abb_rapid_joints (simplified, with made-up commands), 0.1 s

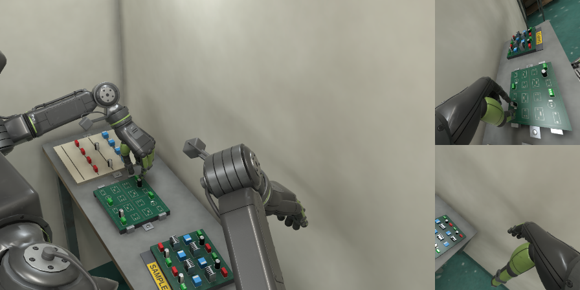R joints 65 67 -38 131 -111 98 -127, 411 -269 309, 0 0 -100, 100 0 0, 96, tips 15 -12 123, 21 106 124, 4 106 125, -13 107 122, -28 104 102. L joints 36 37 -25 79 76 -82 -56, 508 247 58, -3 -1 -100, -32 95 0, 7, tips 15 -31 124, 15 -63 126, 6 -44 72, -10 -40 66, -22 -40 59. Torso joints 451. Base. Camera -88 -646 940, 57 57 -59, 73 -68 6
T_ROB_R: MoveAbsJ [65.0,66.6,-38.3,131.4,-110.7,97.5,-127.0], v10, fine, tool0;
T_ROB_R: g_MoveTo 96.0;
T_ROB_R: Set_thumb [15.0,-12.0,123.1];
T_ROB_R: Set_index [21.1,105.6,124.2];
T_ROB_R: Set_middle [4.0,106.3,125.3];
T_ROB_R: Set_ring [-12.5,106.7,121.6];
T_ROB_R: Set_little [-28.1,104.4,102.2];
T_ROB_L: MoveAbsJ [36.0,37.0,-25.2,79.2,76.5,-82.4,-56.4], v10, fine, tool0;
T_ROB_L: g_MoveTo 7.5;
T_ROB_L: Set_thumb [14.8,-30.8,124.3];
T_ROB_L: Set_index [15.1,-62.7,125.8];
T_ROB_L: Set_middle [6.3,-43.8,71.9];
T_ROB_L: Set_ring [-9.7,-40.3,65.6];
T_ROB_L: Set_little [-21.7,-39.7,58.5];
Set_torso [450.7];
Set_base [0.0,0.0,0.0];

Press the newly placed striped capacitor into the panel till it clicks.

T_ROB_L: MoveAbsJ [34.7,38.1,-24.7,80.9,76.2,-81.5,-56.8], v80, fine, tool0;
T_ROB_L: g_MoveTo 7.8;
T_ROB_L: Set_thumb [14.6,-31.0,124.3];
T_ROB_L: Set_index [15.0,-63.2,125.0];
T_ROB_L: Set_middle [6.4,-43.9,73.2];
T_ROB_L: Set_ring [-9.7,-40.4,65.3];
T_ROB_L: Set_little [-21.7,-39.7,59.1];
Set_base [-0.1,0.0,0.0];
